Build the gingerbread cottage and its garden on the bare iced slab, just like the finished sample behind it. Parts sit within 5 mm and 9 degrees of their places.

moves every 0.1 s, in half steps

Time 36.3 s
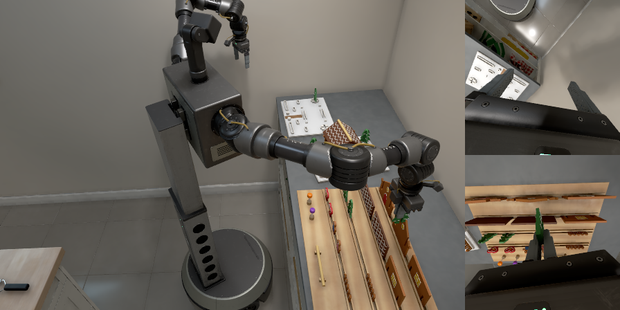C542 R618743429500600500518500402007e560662409 L490716671500600500454500589110e434624666

R499498503 B500500557
B500500563
B500500567
B500500571
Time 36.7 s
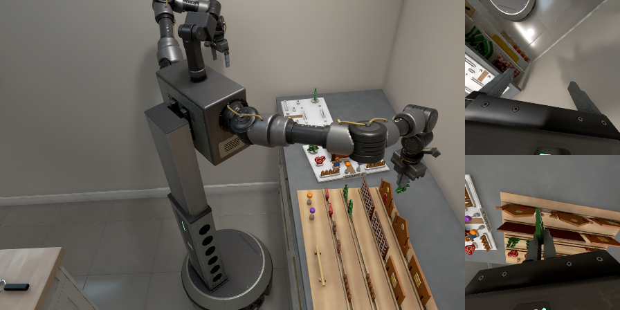C542 R632743464500600500537500407007e579662432 L460716677500600500438500579110e408624662

R501500502499498498500 L497500499 B500500575
L497500499 B500500579
L497500499 B500500582
B500500584
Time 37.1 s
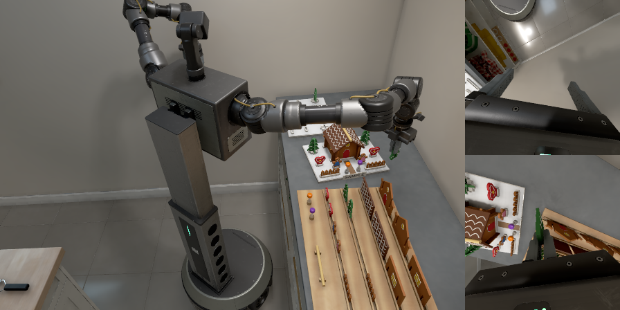C542 R640743510500600500558500419007e595662465 L423716676500600500422500562110e376624649

B500500585
B500500586
B500500587
B500500587
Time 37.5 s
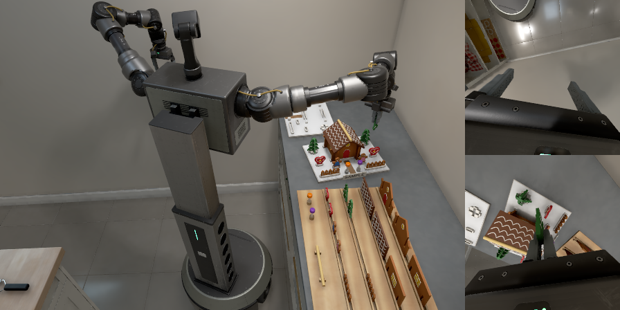C542 R636743560500600500577500436007e604662505 L384716666500600500408500540110e345624628

B500500586
R497498499 B500500583
B500500582
B500500578
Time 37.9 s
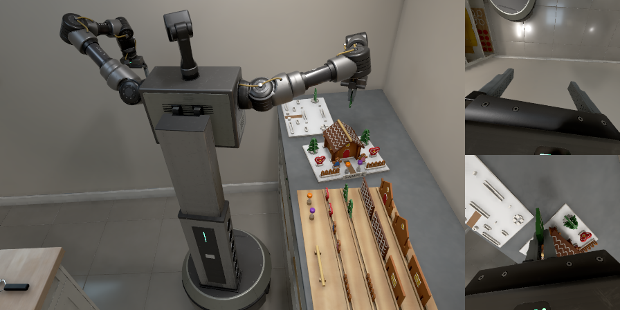C542 R620743606500600500590500457007e603662545 L350717647500600500401500517110e321624601

B500500574
B500500571
R502500499 B500500566
B500500560
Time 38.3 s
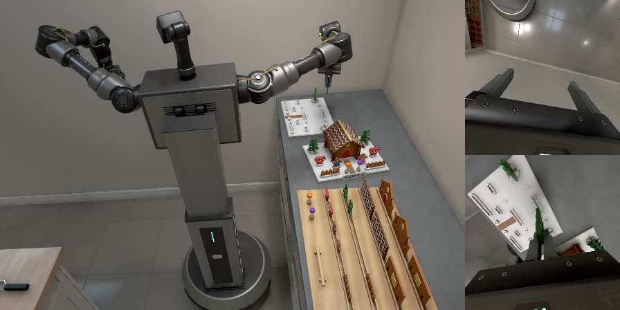C542 R599743639500600500597500476007e594662577 L326717625500600500400500497110e307624573

B500500556
R501500497 B500500550
L503500501 B500500543
R503500498 B500500537
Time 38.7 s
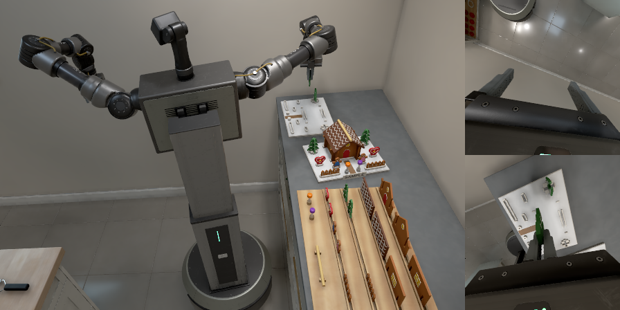C542 R580743660500600500599500490007e583662599 L312717607500600500402500482110e301624552

B500500530
R503500498500502500500 B500500522
L501498502 B500500514
R503500498 B500500507
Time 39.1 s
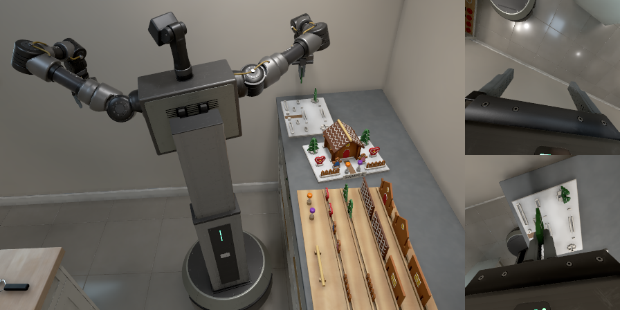C542 R572742668501600500600499495007e578662609 L307717600500600500403500477110e299624542

hold
hold
hold
L500500500
hold
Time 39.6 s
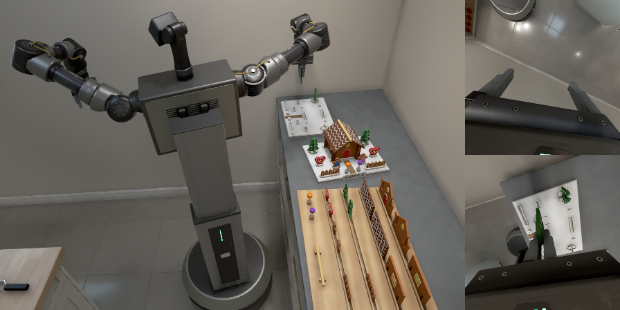C542 R572743668500600500600500495007e577662609 L307716600500600500403500476110e299624542

hold
R507502503500510500500
R516506506500522500500
R524508511500538500500
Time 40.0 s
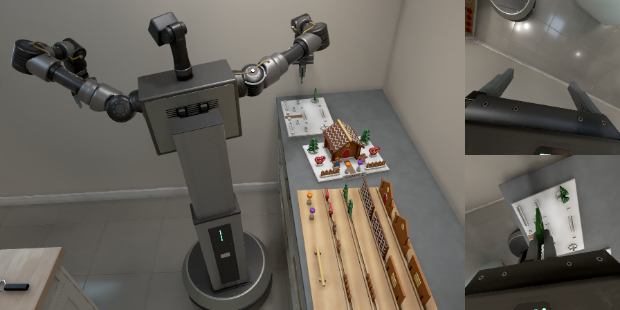C542 R574743668500600500599500488007e577662609 L307716600500600500403500477110e299624542

R528510513500552500500
R528510513500562500500
R528510513500566500500
R525510513500568500500
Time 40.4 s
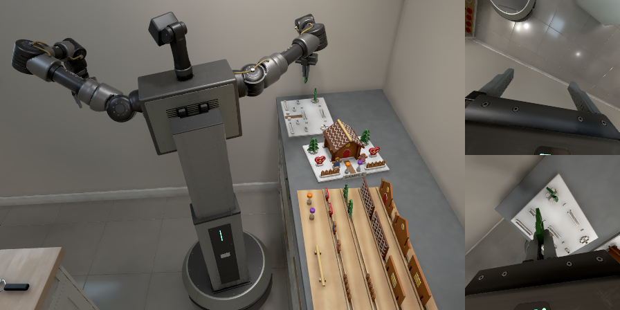C542 R579745671500600500587500450007e575664612 L307716600500600500403500477110e299624542

R525510513502568499500
R525510513502570499500
R526510511502570499500
R526510511500568500500
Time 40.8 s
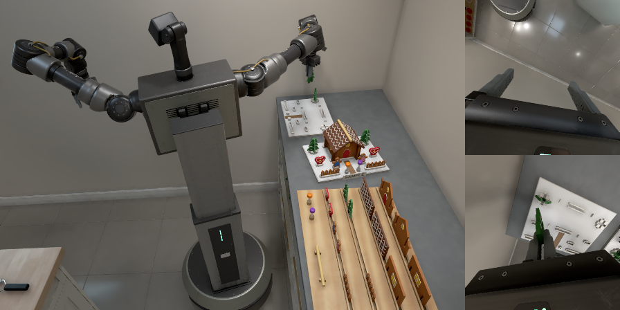C542 R584747673500600500554500416007e573666615 L307716600500600500403500477110e299624542

R526510511500568500500
R525512513500562500500
R524514511500554500500e478510524
R518516510500538500500e478506521
